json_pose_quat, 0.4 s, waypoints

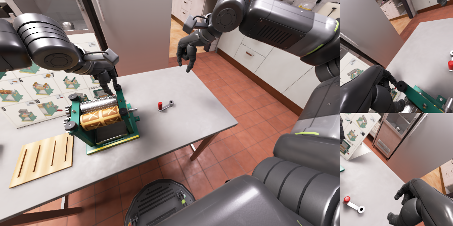R 505 -274 1011, -1 0 -100, 99 16 -1, 21, tips 15 22 124, 15 72 125, 6 44 74, -10 40 66, -21 39 59. L 531 15 959, 0 -1 -100, -90 44 0, 19, tips 14 -23 124, 15 -71 125, 6 -43 74, -10 -40 66, -21 -39 59. Base. Camera 143 -33 1263, 52 -29 -80, -40 -91 6
{"right": {"position": [0.505, -0.274, 1.011], "rotation": [0.003, -0.647, -0.762, 0.002], "gripper": 0.021, "thumb": [0.015, 0.022, 0.124], "index": [0.015, 0.072, 0.125], "middle": [0.006, 0.044, 0.074], "ring": [-0.010, 0.040, 0.066], "little": [-0.021, 0.039, 0.059]}, "left": {"position": [0.531, 0.015, 0.959], "rotation": [0.004, 0.531, -0.847, 0.002], "gripper": 0.019, "thumb": [0.014, -0.023, 0.124], "index": [0.015, -0.071, 0.125], "middle": [0.006, -0.043, 0.074], "ring": [-0.010, -0.040, 0.066], "little": [-0.021, -0.039, 0.059]}, "base": [0.000, 0.000, 0.000]}

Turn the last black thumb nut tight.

{"right": {"position": [0.503, -0.278, 1.011], "rotation": [0.002, -0.647, -0.762, 0.002], "thumb": [0.015, 0.021, 0.125], "index": [0.015, 0.071, 0.125]}, "left": {"position": [0.539, -0.017, 0.959], "rotation": [0.003, 0.529, -0.848, 0.000], "thumb": [0.015, -0.023, 0.124], "index": [0.015, -0.070, 0.125], "ring": [-0.010, -0.041, 0.066]}, "base": [0.000, 0.000, -0.001]}
